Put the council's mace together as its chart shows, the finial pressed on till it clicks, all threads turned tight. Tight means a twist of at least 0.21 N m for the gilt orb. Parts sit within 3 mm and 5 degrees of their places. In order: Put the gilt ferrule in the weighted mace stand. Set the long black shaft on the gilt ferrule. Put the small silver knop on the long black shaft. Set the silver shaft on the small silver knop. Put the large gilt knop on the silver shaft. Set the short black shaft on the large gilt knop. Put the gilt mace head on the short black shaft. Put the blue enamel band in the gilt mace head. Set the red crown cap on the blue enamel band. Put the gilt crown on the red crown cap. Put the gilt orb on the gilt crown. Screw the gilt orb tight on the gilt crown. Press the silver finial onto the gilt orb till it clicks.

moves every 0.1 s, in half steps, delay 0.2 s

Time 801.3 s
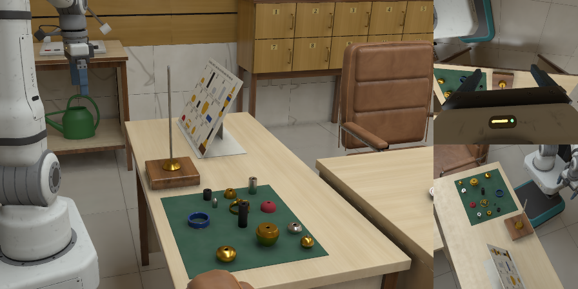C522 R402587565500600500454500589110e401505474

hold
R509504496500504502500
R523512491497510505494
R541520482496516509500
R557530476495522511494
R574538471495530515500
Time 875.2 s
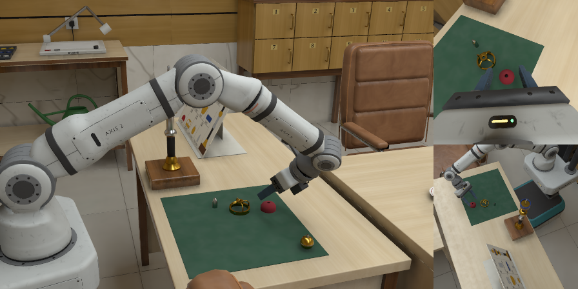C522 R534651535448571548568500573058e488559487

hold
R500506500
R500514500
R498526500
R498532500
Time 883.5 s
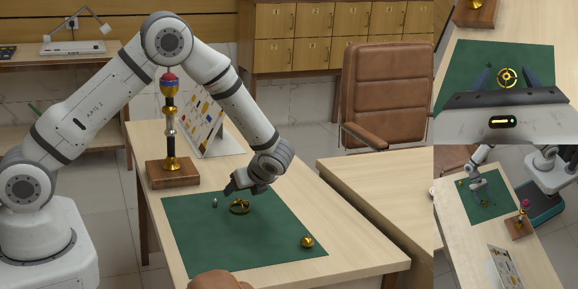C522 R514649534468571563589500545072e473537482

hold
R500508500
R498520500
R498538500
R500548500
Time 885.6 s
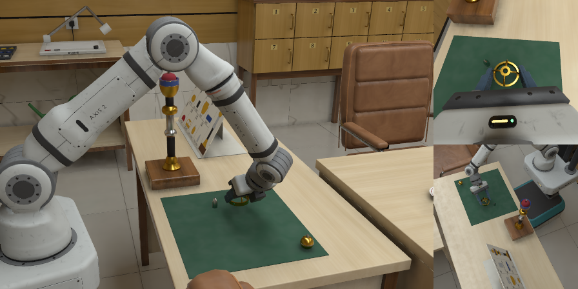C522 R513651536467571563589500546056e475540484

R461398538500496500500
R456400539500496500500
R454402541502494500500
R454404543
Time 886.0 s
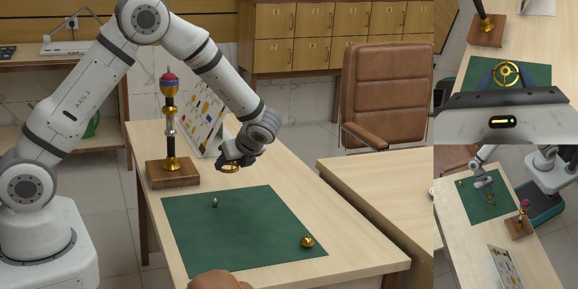C522 R505630543466571562588500548056e461527484

R453404545500496500500
R453402545500494500500
R453404545
R453404545502494502500
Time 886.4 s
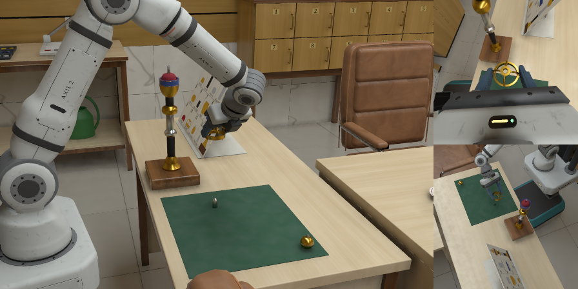C522 R495610552464571561586500551056e446518485

R451406546
R451408546500494500500
R448408548500494500500
R448408550500494500500
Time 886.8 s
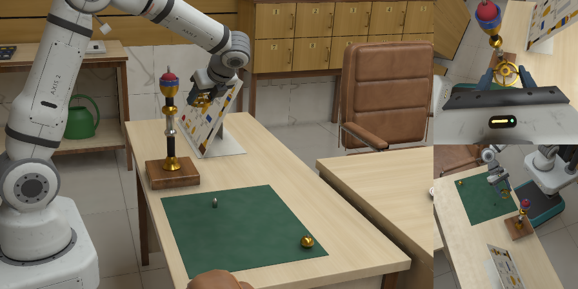C522 R485590562462571559584500554056e434512484

R445414553502494500500
R442422557502494500500
R437444562502494500500
R439470562
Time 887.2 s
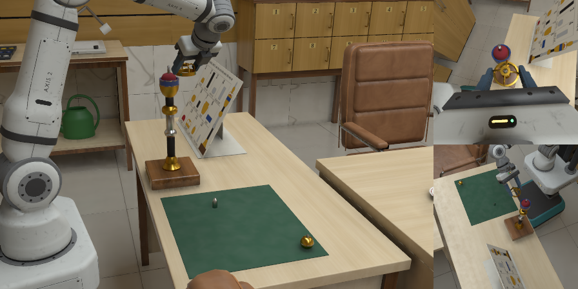C522 R474571573459571558582500558056e426510483

R455498547500496500500
R475516527
R492516510
hold
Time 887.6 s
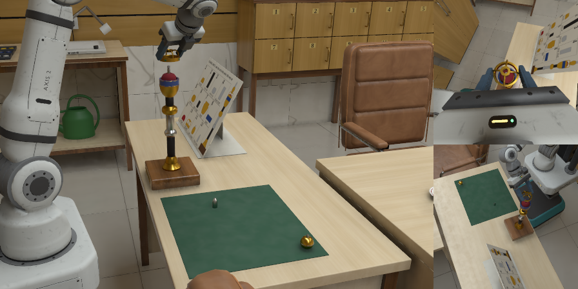C522 R463567584458571556580500561056e422509486

hold
hold
R502510500
R500522500
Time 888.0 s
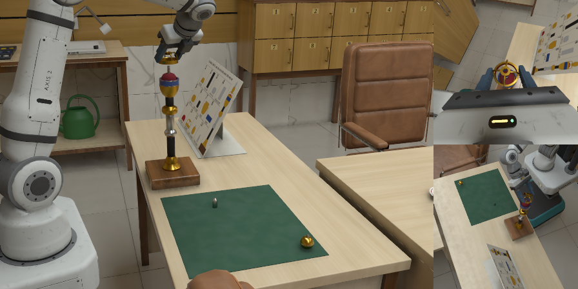C522 R462568584457571556580500561056e422509486

R500532500
R500536498
R500534498
R500526500
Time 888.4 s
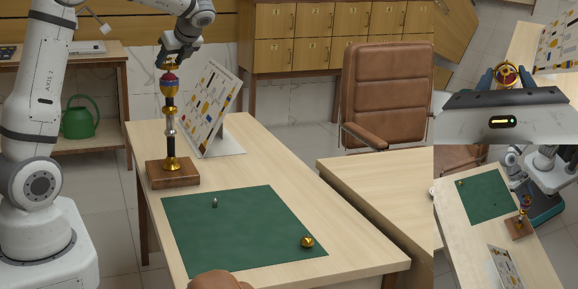C522 R462573584457571556580500561056e423510487

R500522500
R500520500500500500515
R500514500
R500506500
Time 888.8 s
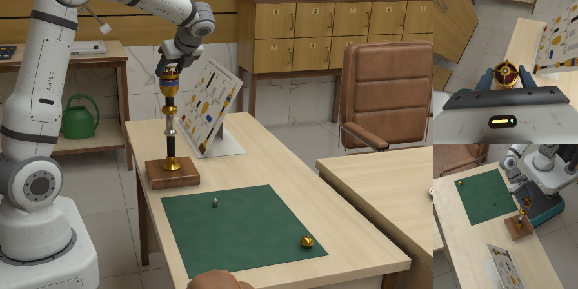C522 R462579584457571556580500561056e424510488

R500504500
hold
hold
hold
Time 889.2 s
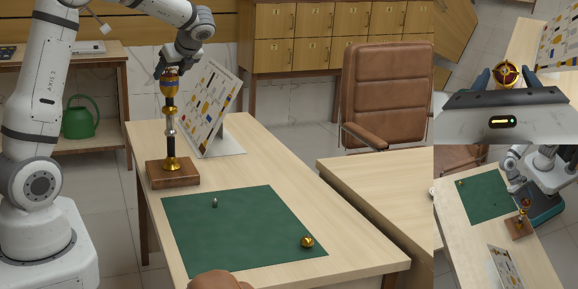C522 R462581584457571556580500560071e424510488

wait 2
R507496489
R518492473500496500500
R540496449497486497500
R558508431493474494496
R574526416490458492500
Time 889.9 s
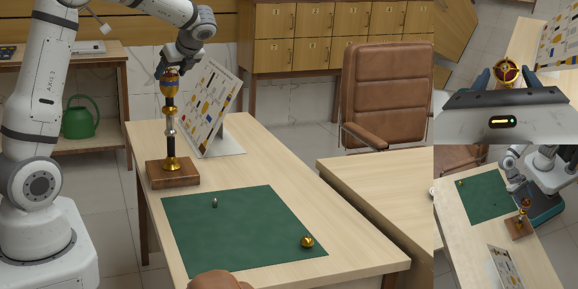C522 R464580582457571556579500561071e425510488

R580540407489446487494
R584552406489440485500
R584558408489438483500
R583564412490434479500
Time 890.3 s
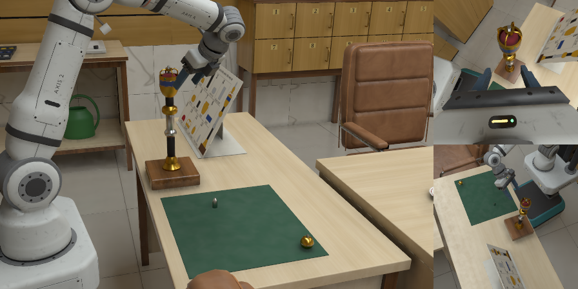C522 R478584566449577538559499580065e435514490

R581566413493434478496
R578566417497434479500
R577568419498434479500
R579570421501434478500
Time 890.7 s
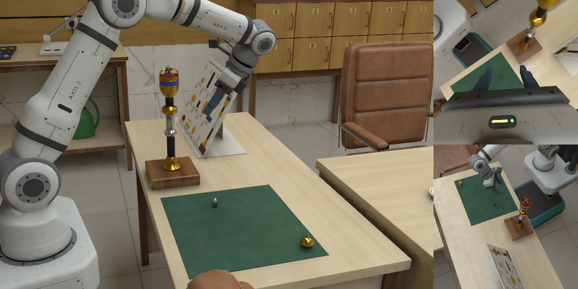C522 R495597547449585510518499598061e449522494

R579568421503434478495
R579568421505432479500
R579568423507432479500
R579568423511434480500
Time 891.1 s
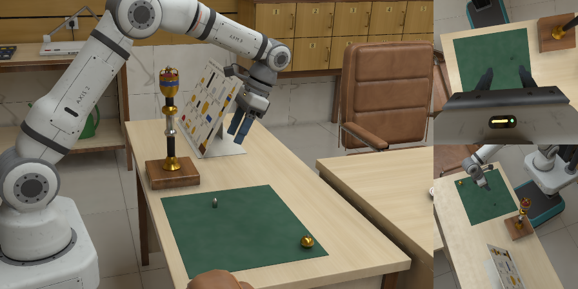C522 R511611530462592490471499596056e456526494

R579568423512434482496
R579568423516434485500
R578570425518432485500
R578568425517434487500
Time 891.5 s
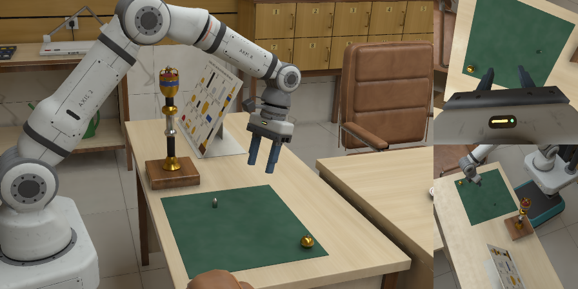C522 R528625514481597483431499572052e461529491

R578566427519434490496
R572562432518440492500
R562554440516448493500
R544538459511462494500
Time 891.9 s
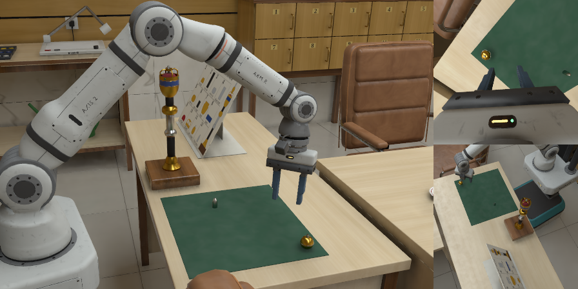C522 R544639499495599491405498532048e469533483

R528524474509476498500
R513510489504488499500
hold
hold
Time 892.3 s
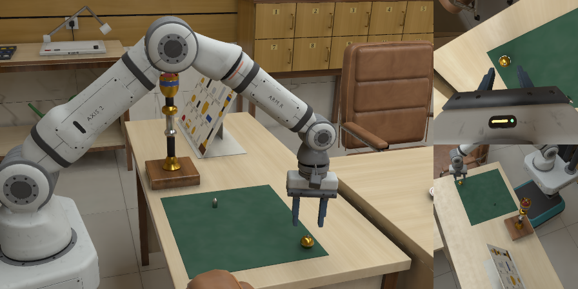C522 R554648489499600500400499504048e476539477

hold
R498510500
R496522501
R496542501
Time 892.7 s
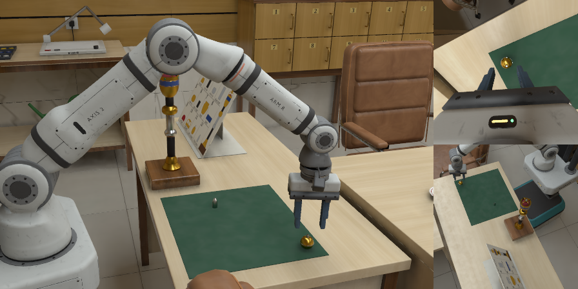C522 R554649489500600500400500502048e476540477

R498552502
R498550500
R500536500500500500474
R500520500
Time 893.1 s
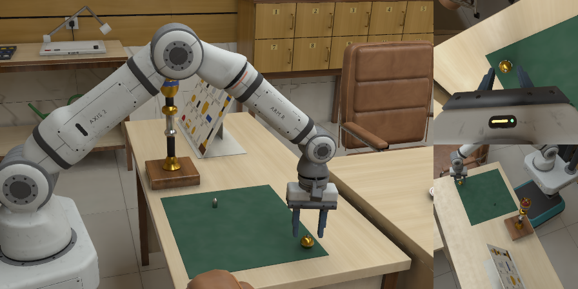C522 R554656489500600500400500502048e479543477

R500508500
hold
hold
hold
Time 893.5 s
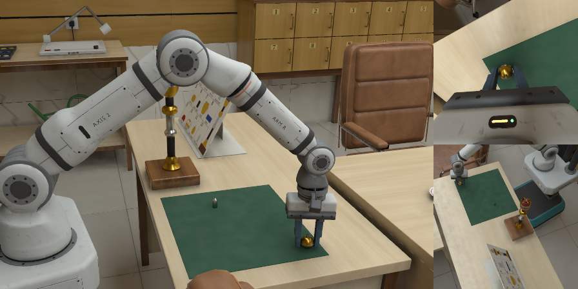C522 R554662489500600500400500502032e481545477

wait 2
R498486502500498500500
R492468507500494500500
R479444520500484500500
R466424535500474500500
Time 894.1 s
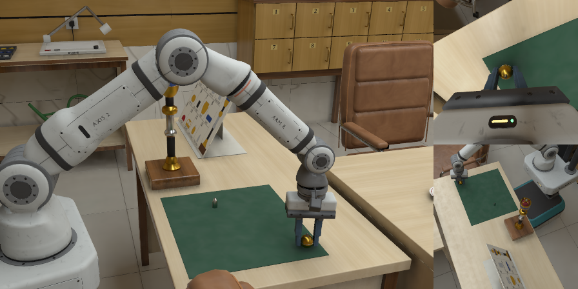C522 R553660489500600500400500501031e480545477

R448412552500462500500
R437410562500454500500
R429412568500448500500
R429414570500446500500
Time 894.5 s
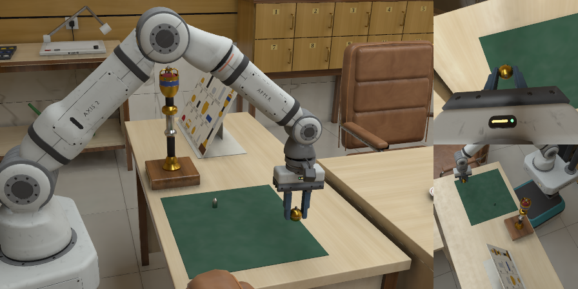C522 R545644498500600500402500479031e471535480

R427418572500444502500
R426420574500444502500
R424422575500442502500
R424422575502442500500
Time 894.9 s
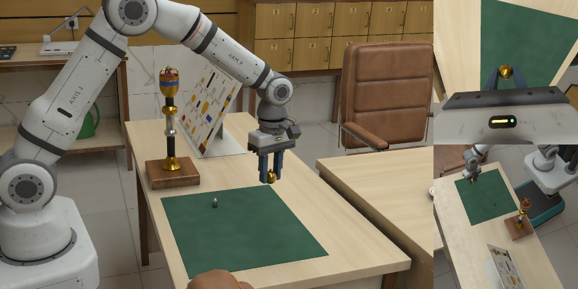C522 R530627512500600500418500443031e455523484

R424424575502442500500
R424424575500442502500
R424424575500442502500
R426424576500444500500
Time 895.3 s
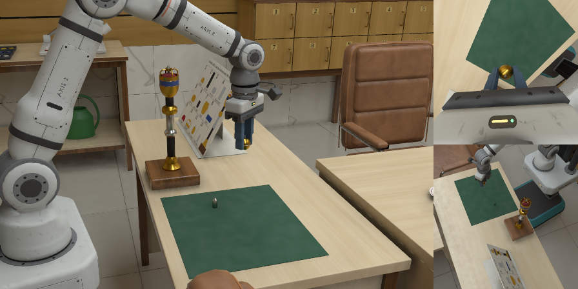C522 R514610528501600500448500414031e440515486

R426422576502444500500
R425424578500442502500
R425424578500442502500
R426424576500442502500
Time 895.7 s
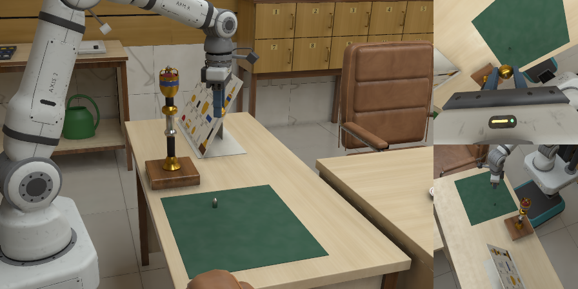C522 R498594544501600500487500401031e429511487

R424424575502444500500
R425426578502444500500
R425426580500442502500
R427430580500442502500
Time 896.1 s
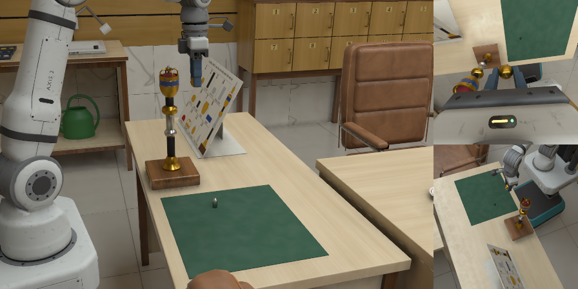C522 R482579560500600500529500404031e422510489

R434440577500446500500
R441452571502452500500
R462474553502464502500
R482494535500478502500
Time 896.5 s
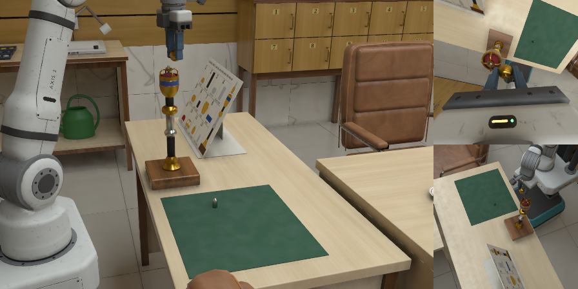C522 R467565576501600500565499424031e420511495

R494502517
hold
hold
hold
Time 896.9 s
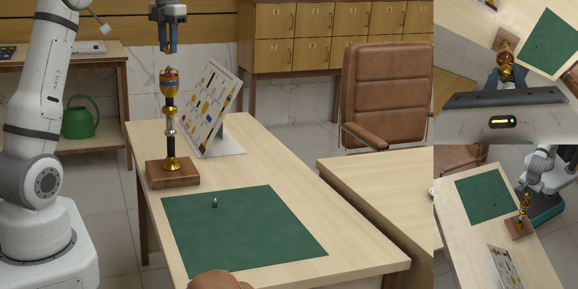C522 R463563583500600499575500433031e420513501

R500508500
R498516498
R497528497
R497534497
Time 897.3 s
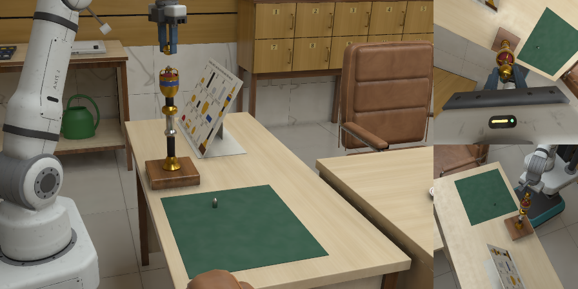C522 R463564583500600500574500433031e420513501

R498532500
R498524500
R500516500
R500510500
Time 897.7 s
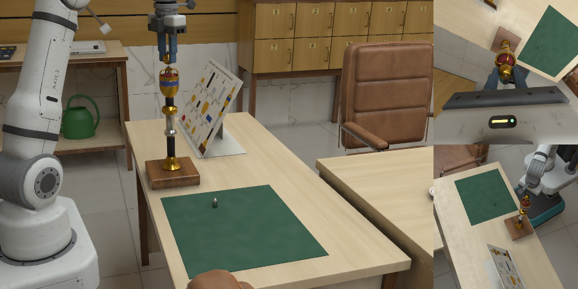C522 R463571582500600500574500433031e419513500

R500506500
hold
R498504498500500500500
hold
hold
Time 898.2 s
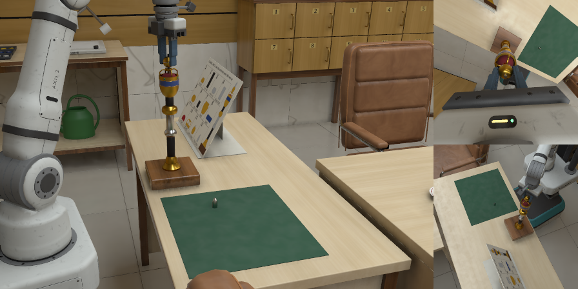C522 R463572583500600500574500433031e419513500

R498504498500524500500
R498504498500554500500
R498504498500586502500
R498504498500608502500
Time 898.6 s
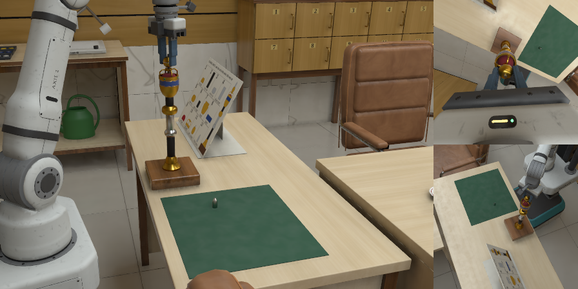C522 R463572583500600501570500429031e419513499

R498504498500620502500
R498504498500624502500
R499504496500624502500
R499504496500624500500
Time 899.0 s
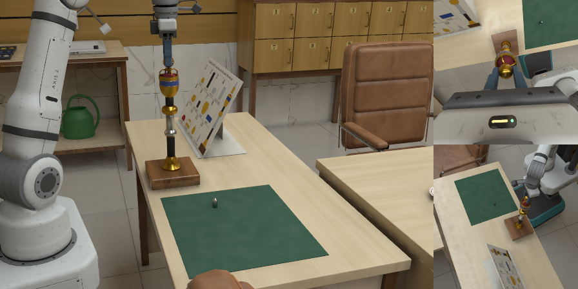C522 R462572583500600501507501400031e419513500

R499504494498624500500
R499504494498624502500
R499504494500624502500
R497504493500624502500
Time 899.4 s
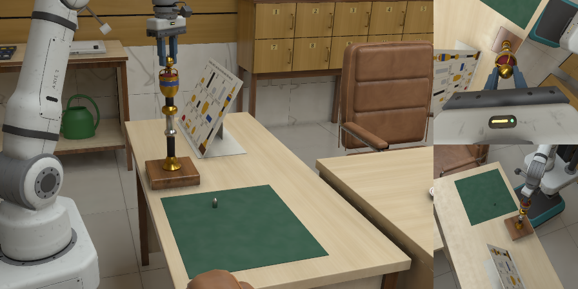C522 R463572583501600501427501431031e419513500

R497504493498624502500
R495504493498624502500
R495504493500624502500
R495504493500624502500
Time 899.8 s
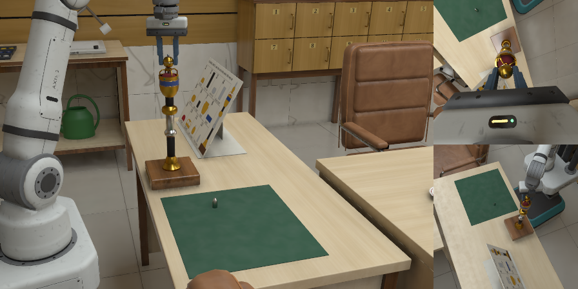C522 R463572583501600501401501512031e419513500

R495504493500624502500
R495504495499622504500
R495504495499622504500
R495504495500624502500
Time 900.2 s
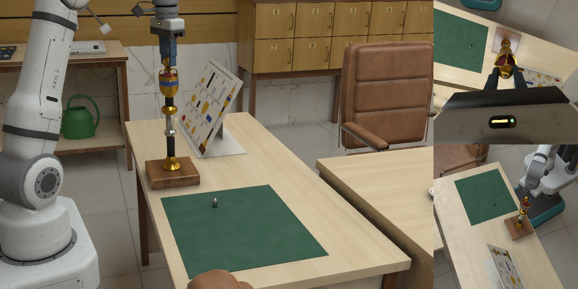C522 R463572583501600501447500585031e419513499

R495504497500624502500
R495504497500624502500
R495504497500624502500
R495504497500624502500
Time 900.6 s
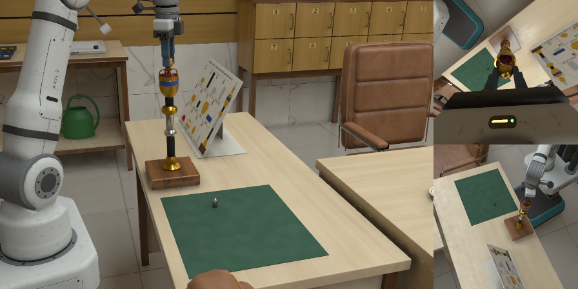C522 R463573583501600501531499595031e419513499

R494504499500624502500
R494504499500620502500
R494504499500604500500
R496504499500580500510
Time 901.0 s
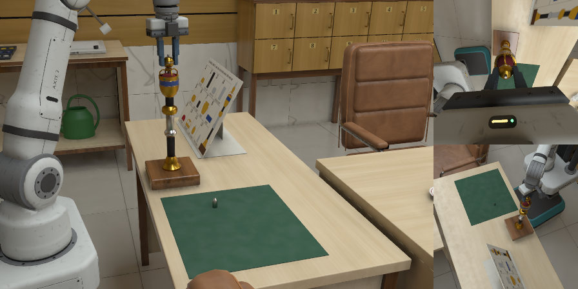C522 R463573583500600500593500536031e419513500

R498502502500524502500
R502498502500468500500
R505496503500420500500
R502496500500392500500
